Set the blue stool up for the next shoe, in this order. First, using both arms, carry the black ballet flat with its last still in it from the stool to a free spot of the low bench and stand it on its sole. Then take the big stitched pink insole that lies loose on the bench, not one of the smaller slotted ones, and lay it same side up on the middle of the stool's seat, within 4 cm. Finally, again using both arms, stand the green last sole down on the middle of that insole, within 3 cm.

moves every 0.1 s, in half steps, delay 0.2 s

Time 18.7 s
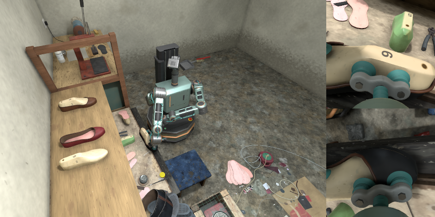C545 R475812457480593532549538421000e491710502 L464808484423539450445500584040e580766521

L514492508
L529484518
L543478529
L555472537
R498498503505500504500 L557472538
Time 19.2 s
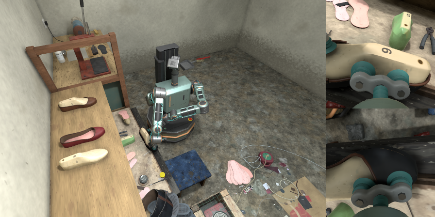C545 R475812457480593532549537421000e491710502 L468806487423539450446500584040e583765521

R484496513505508504500 L538480526
R470494527504516501500
R455494543504516501500
R448496556504512501500
R444496563504510501500
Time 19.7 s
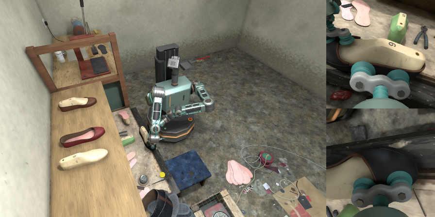C545 R471811460482593534543538418000e488708502 L477801493423539450446500584040e594760522

R441498568504508501500
R441498571503508502500e490480522
R443498572505506504500e493482522
R443500572506506502500e491486518
R443500572506506502500e488488518
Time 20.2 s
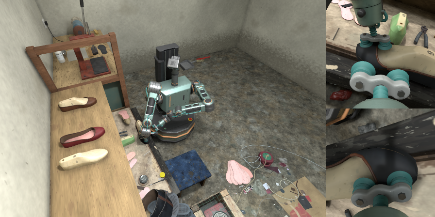C545 R456811477486593535535537414000e482702509 L478801493423539450446500584040e594760522

R444500573506506502500e489488514
R448500568506504502500e490490512
R457502557506504502500e492494507
R465504544e494498501
R480504525503502502500e501502493
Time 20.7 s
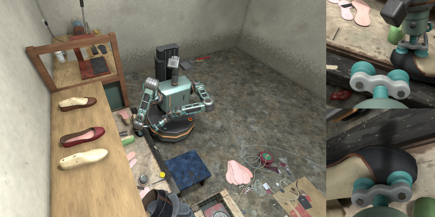C545 R442811495488593536530537412000e477698515 L477801493423539450446500584040e594760522

R493506509e506506489
Re510508488
hold
hold
R501504498506498502530
hold
